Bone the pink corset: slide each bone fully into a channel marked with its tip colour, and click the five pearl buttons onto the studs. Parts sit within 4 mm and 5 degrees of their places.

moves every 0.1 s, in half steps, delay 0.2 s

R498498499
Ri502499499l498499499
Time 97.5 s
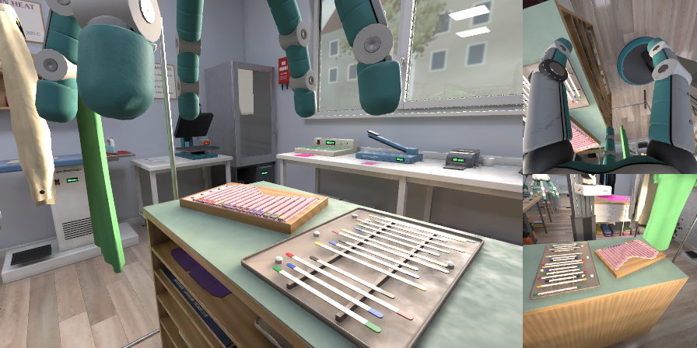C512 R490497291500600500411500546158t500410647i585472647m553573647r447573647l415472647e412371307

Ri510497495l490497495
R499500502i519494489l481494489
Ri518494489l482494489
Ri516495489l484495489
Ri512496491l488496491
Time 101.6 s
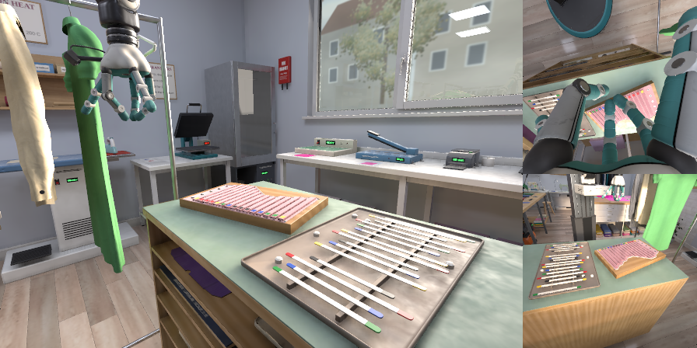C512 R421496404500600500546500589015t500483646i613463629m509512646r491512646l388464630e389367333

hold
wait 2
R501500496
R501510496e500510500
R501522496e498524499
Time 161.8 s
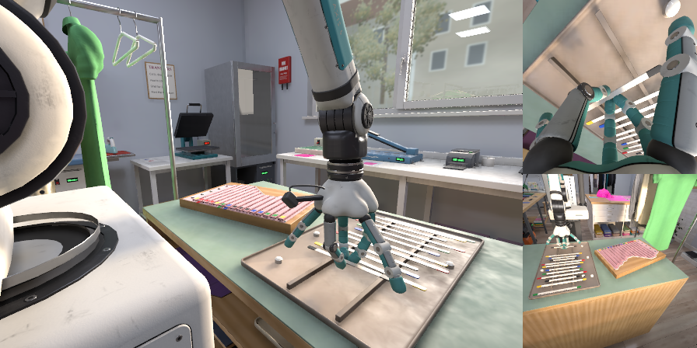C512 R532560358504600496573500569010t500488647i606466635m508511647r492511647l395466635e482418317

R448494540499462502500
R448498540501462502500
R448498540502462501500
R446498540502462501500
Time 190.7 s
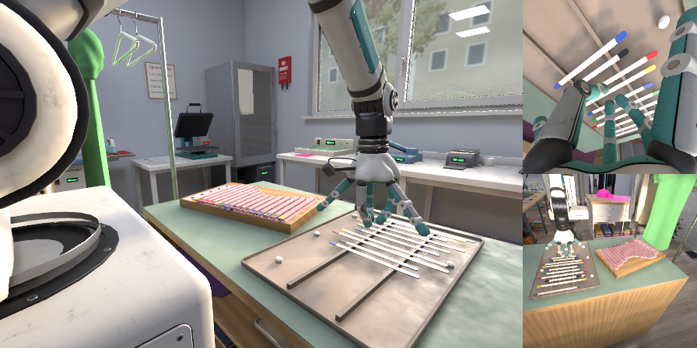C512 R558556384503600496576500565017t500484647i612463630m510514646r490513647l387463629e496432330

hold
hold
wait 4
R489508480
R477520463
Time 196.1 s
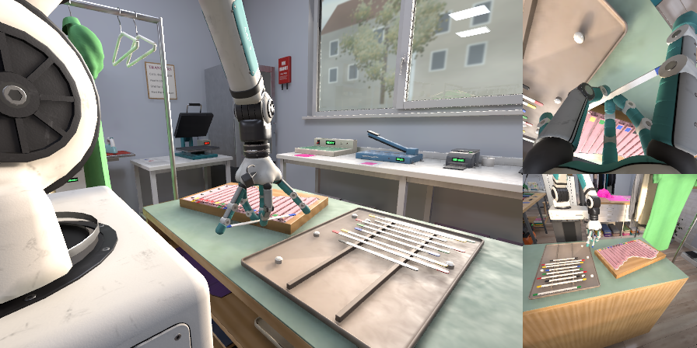C512 R493558396503600502451500587010t500488647i609464632m508511646r493511647l394465635e467420330

R446498523499462502500
R449502522499464502500
R451510520502466501500
R459512516502470501500
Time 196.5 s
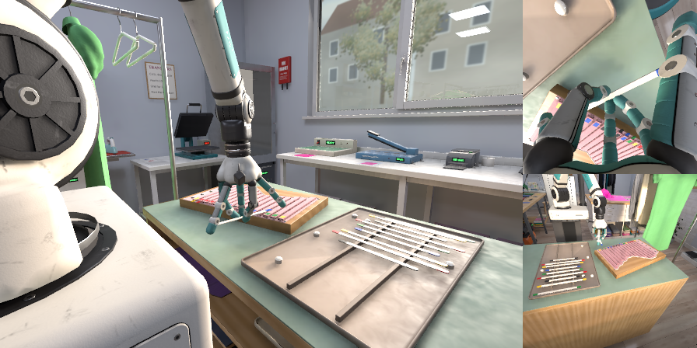C512 R481558401502600502429500571010t500488647i609464632m508511646r493511647l394465635e463420332

R470508511499476502500
R484504506499486502500
R491504502
hold
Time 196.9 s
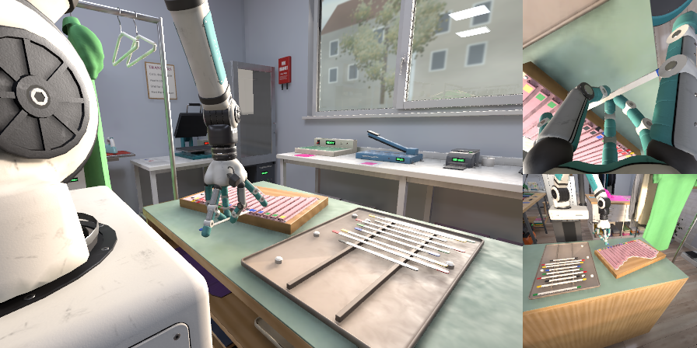C512 R475560404501600502418500557010t500488647i609464632m508511646r493511647l394465635e461422335

R496498499
hold
hold
R501498496
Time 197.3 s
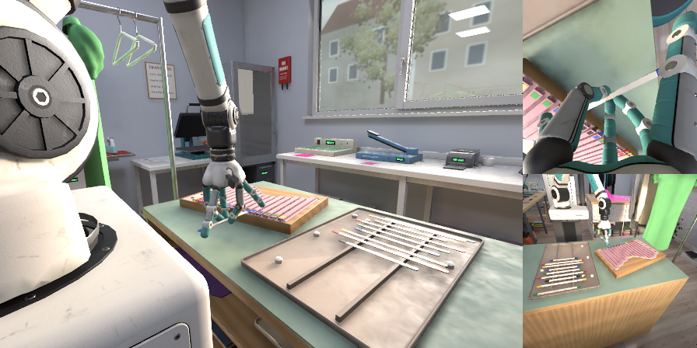C512 R474561404501600502418500557010t500488647i609464632m508511646r493511647l394465635e461422336

hold
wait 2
R501506498502496499500
R502512501502492499500
R501520498
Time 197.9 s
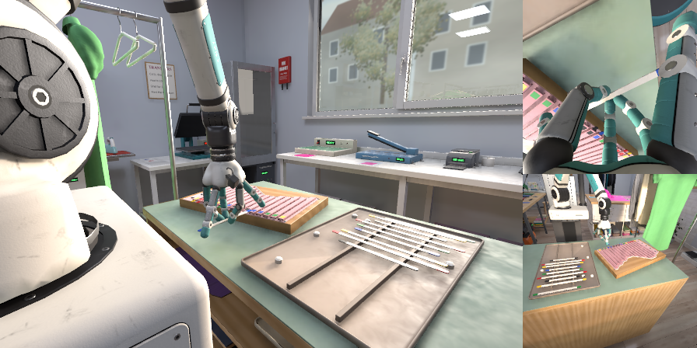C512 R474561404501600503418500557010t500488647i609464632m508511646r493511647l394465635e461422336

R502520501
R505512505
R511502513
R517496521502500499500
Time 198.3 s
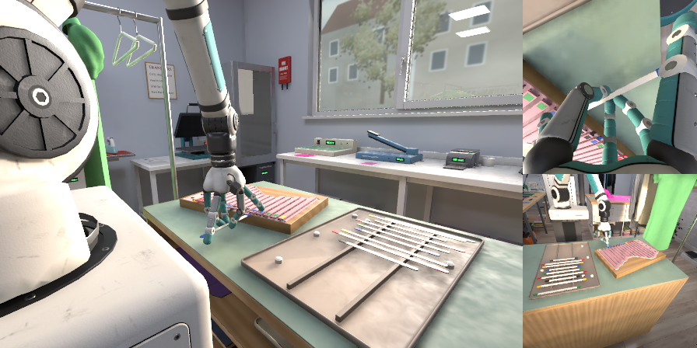C512 R474565405502600503416500554010t500488647i609464632m508511646r493511647l394465635e461424339

R522496528503500497500
R527496538
R530496543502500499500
R530496537
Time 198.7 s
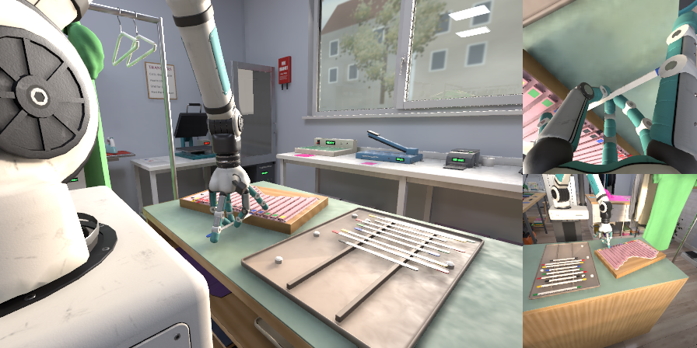C512 R478565411503600504416500554010t500488647i609464632m508511646r493511647l394465635e463427342

R522496528
R512498518
R506498508
hold
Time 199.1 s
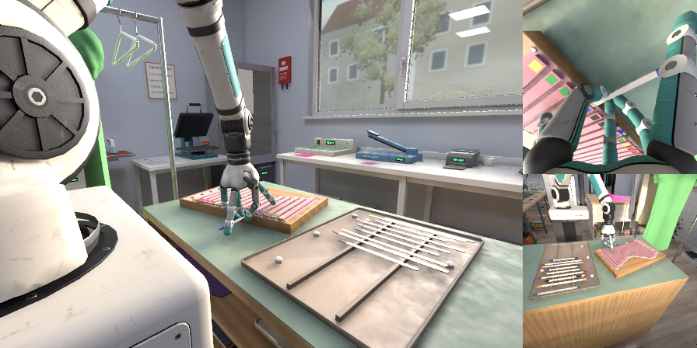C512 R484565419503600505416500554010t500488647i609464632m508511646r493511647l394465635e465430345

hold
hold
hold
R501498498
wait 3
Rt500501499m500499500r500499499
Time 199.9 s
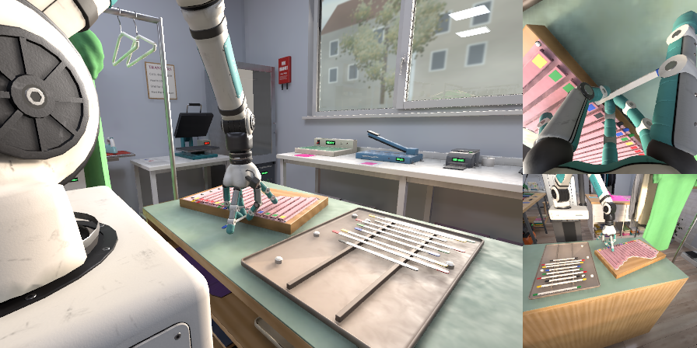C512 R484565419503600505416500554010t500488647i609464632m508511646r493511647l394465635e465430345

Rt500499500m500499500r500499500
Rm500501500r500501500
Rm501501500r499501500
Rt500499500m501502500
Rr499501500
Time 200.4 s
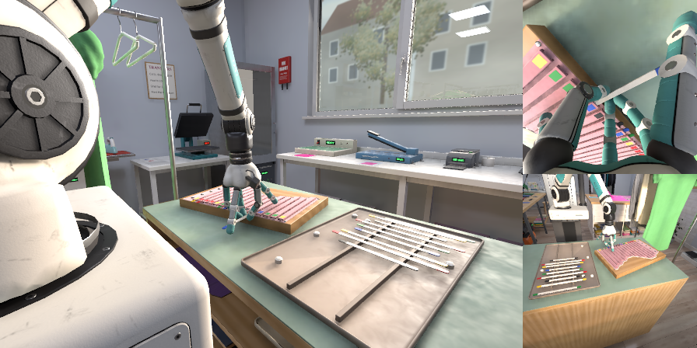C512 R484565419503600505416500554012t500486647i609464632m508512646r492511647l394465635e465430345

Rt500498500m501501500r499502500
Rt500498500i502500499r499502500l497499497
R494490490i502499498r499501500l495499496
R486480476i503499497l495498495
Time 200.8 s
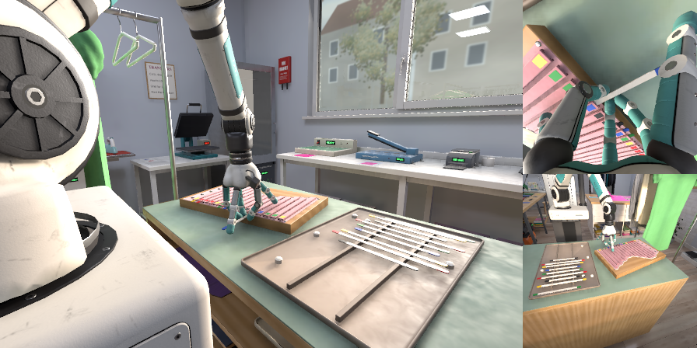C512 R484565419503600505416500554015t500485647i609464632m509513646r491513647l394465635e465430345

R476478457l496499496
R467486436500502500500i503499497
R460496422i503499497
R458500415499502502500
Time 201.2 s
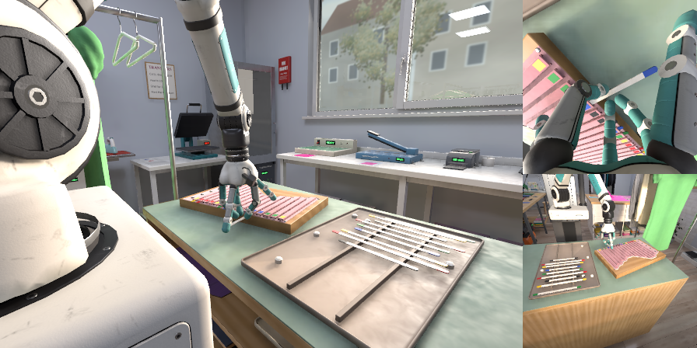C512 R481562413504600505416500554017t500484647i610464632m510513646r491513647l389464630e463425339

R462500422498504501500
R470498434i503499497l499500500
R479506455
R490520477
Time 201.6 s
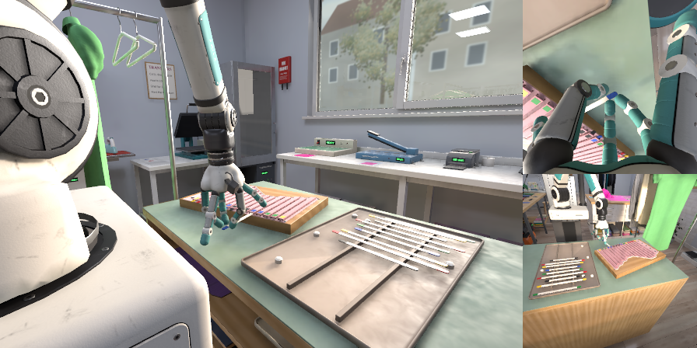C512 R473562397503600505417500556017t500484647i611464631m510513646r491513647l388464629e459419330

R502522499
R515510521
R527500538
R538498553
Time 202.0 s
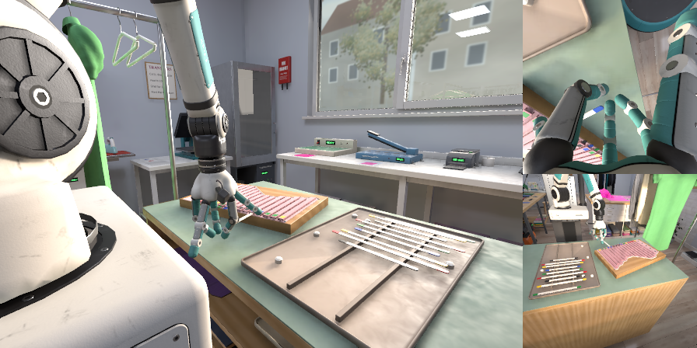C512 R471565394503600504417500556017t500484647i611464631m510513646r491513647l387464629e460420333

R544496561
R547496566
R543496559r498499500
R537498549
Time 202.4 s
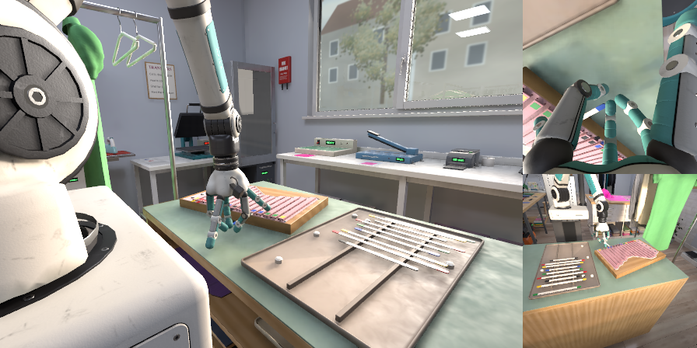C512 R479565406503600504417500556017t500484647i611464631m510513646r492514647l387464629e464425340

R527498538
R520496528
R511496515
Rr501500500
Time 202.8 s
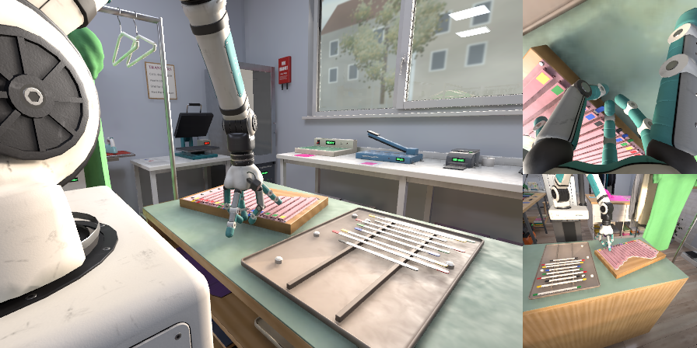C512 R486565416503600504417500556017t500484647i611464631m510513646r490513647l387464629e467430345

R502498501r498500500
hold
Rr497500501
R498488493r496501502
R493468488r495501502
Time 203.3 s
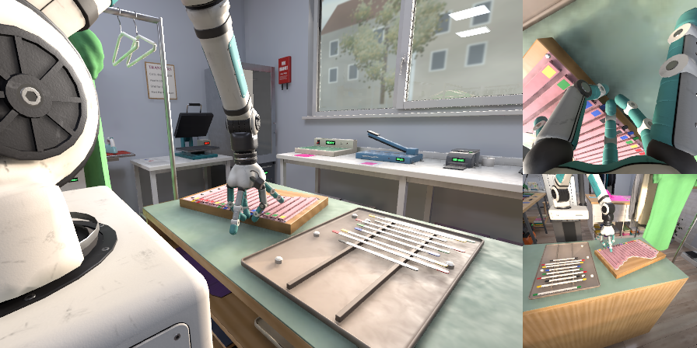C512 R487565418503600504417500556016t500484647i611464631m510513646r493513645l387464629e467430345

R501456482500508500500r497501501
R522456479500520500500r501500500
R540470479500528500500
R551484480500534500500
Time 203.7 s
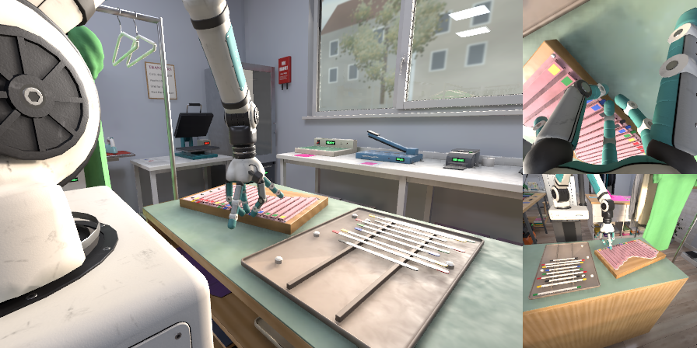C512 R488558415503600504420500559018t500484647i611464631m510513646r489514647l387464629e466426340

R555494479500538500500
R556498477500538500500
R556498475500538500500
R556498477500538500500
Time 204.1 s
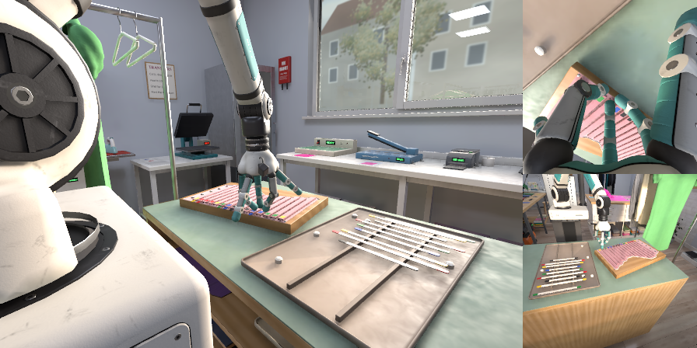C512 R499556411504600503437500578017t500484647i611464631m510513646r490513647l387464629e471425337

R554498477500538500500
R554498477501536498500
R556498477501536498500
R556498477500538500500
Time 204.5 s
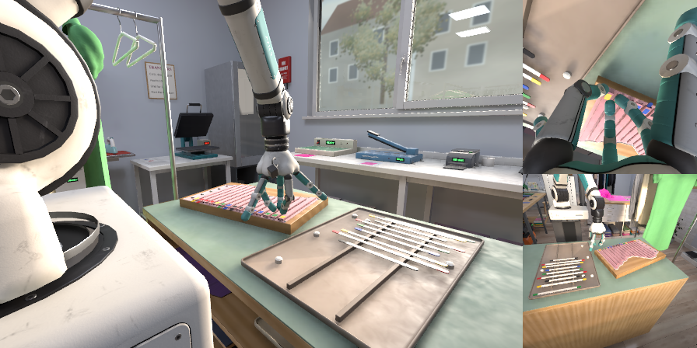C512 R510556407504600502461500592017t500484647i611464631m510513646r491513647l387464629e475426336

R556498477500538500500
R556498477500538500500
R554498477500538500500
R554498477501538498500
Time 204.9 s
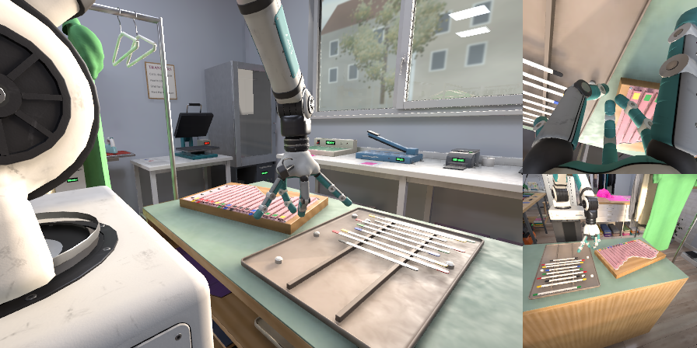C512 R522556402505600501488500599017t500484647i611464631m510513646r491513647l387464629e480427335

R556496477501536498500
R556498477500536500500
R556498477500538500500
R554498477500538500500
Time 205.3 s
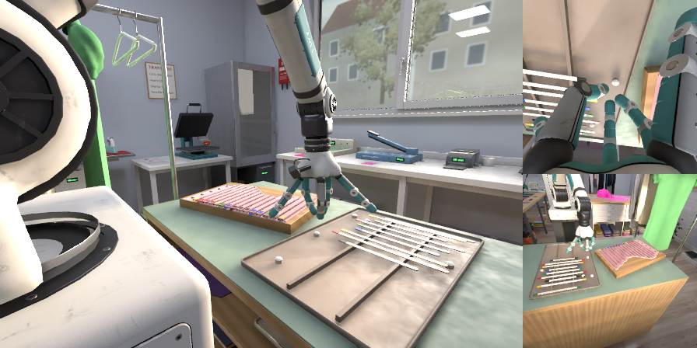C512 R534556398505600500516500599017t500484647i611464631m510513646r491513647l387464629e486428334

R556496477500538500500
R556498477500538500500
R556498477501538498500
R554498477501536498500
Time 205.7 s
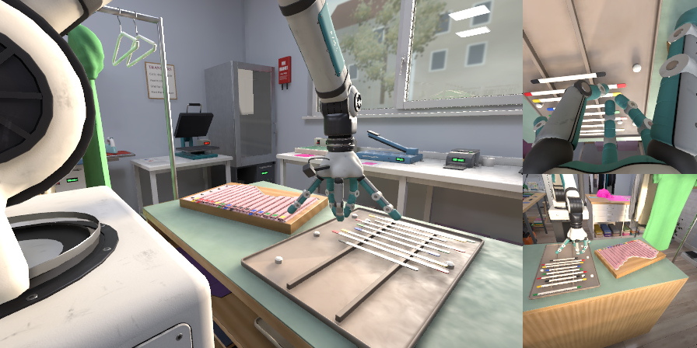C512 R546556394504600498543500590017t500484647i611464631m510513646r491513647l387464629e491431333

R554498477500536500500
R553498479500536500500
R544498482500530500500
R528498487500522500500
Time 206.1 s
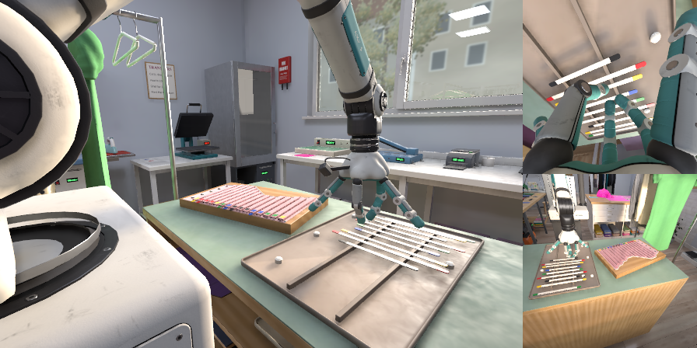C512 R558555389504600497566500575017t500484647i611464631m510513646r491513647l387464629e497434332

R517496492500514500500
R510498494
hold
hold
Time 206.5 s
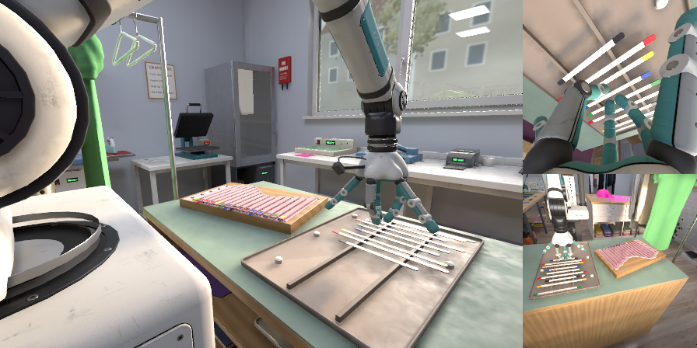C512 R564555387503600496576500565017t500484647i611464631m510513646r491513647l387464629e499436332

hold
hold
hold
R501498496
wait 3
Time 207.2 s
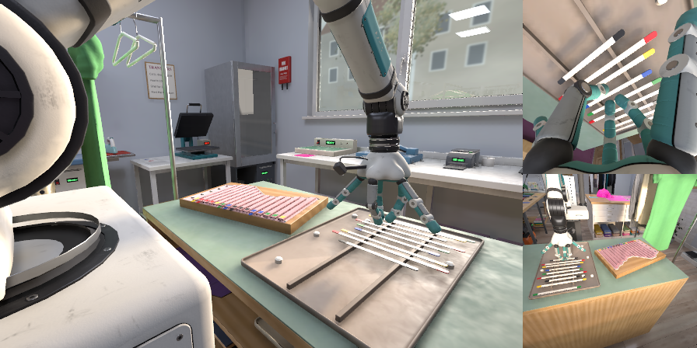C512 R564556387503600496576500565017t500484647i611464631m510513646r491513647l387464629e500436332

R488508482
R474522464500502500500
R462534447
R457540441
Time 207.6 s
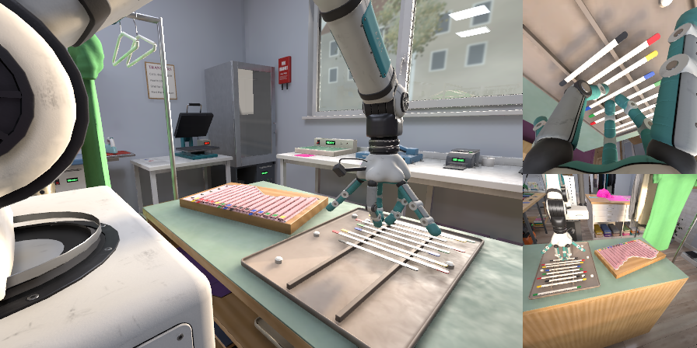C512 R562558384503600496576500564017t500484647i611464631m510513646r491513647l387464629e499435331

R466542454
R482540475
R493530488
R497516495
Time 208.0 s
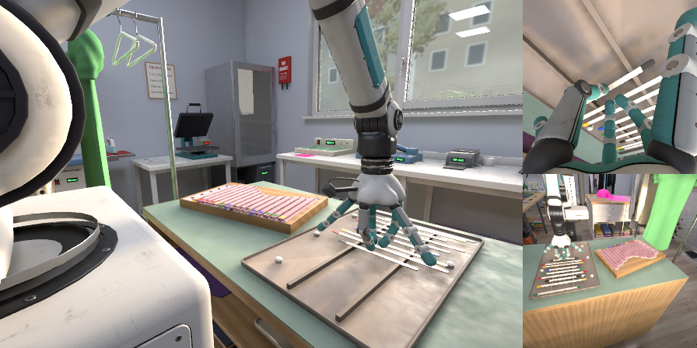C512 R555567375503600496577500564017t500484647i611464631m510513646r491513647l387464629e498433329

hold
hold
hold
Rt500504500i501500498m498497500r502496500
Rt500505500m497496500r503495500
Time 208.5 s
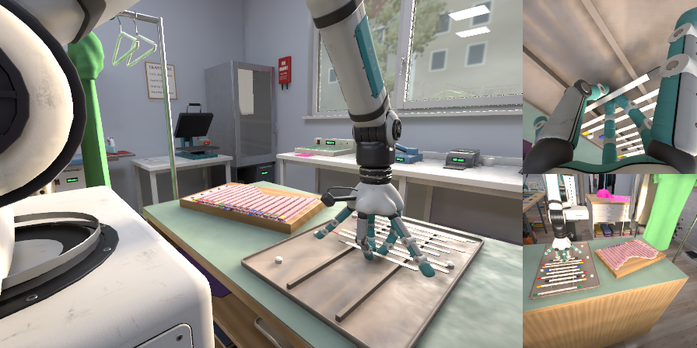C512 R555569374503600496577500564017t500484647i611464631m510513646r491513647l387464629e499434330

Rt500505500m497496500r504495500
Rt500502500m497496500
Rt500503498m499498499r502497498
Ri502499498m499498498l502500502
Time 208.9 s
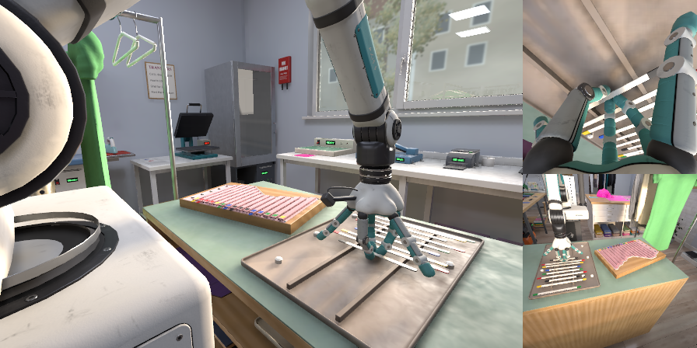C512 R555569375503600496577500564009t500487647i609465633m507510647r493510648l387464629e499434330

Rt500504498i501499499l503501503
hold
Rl503501502
hold
R499486498i501500499
R499462498l503501502
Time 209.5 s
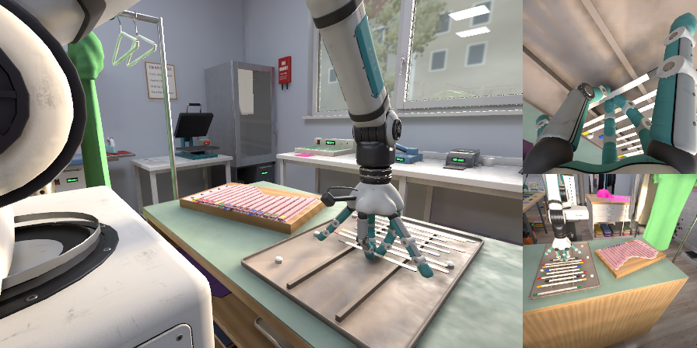C512 R555569375503600496577500564010t500487647i608465634m508511647r493510647l391465633e499434330

R489446501501492498500
R470444511501482498500
R450460518500472500500
R440478524499466502500
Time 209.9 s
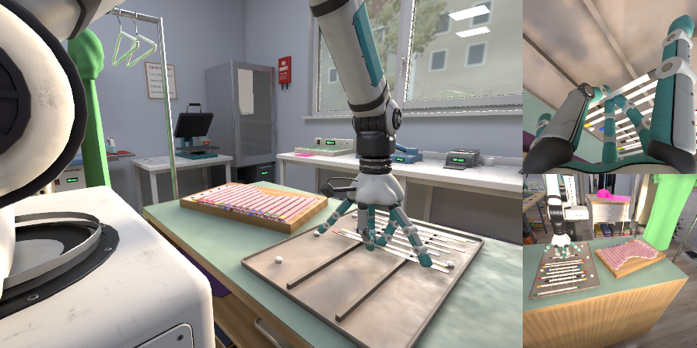C512 R553561375504600497574499567010t500487647i606465635m508511647r493510647l394466634e494428327

R438494525499462502500
R438498525500462500500
R436498525500462500500
R436498525501462502500
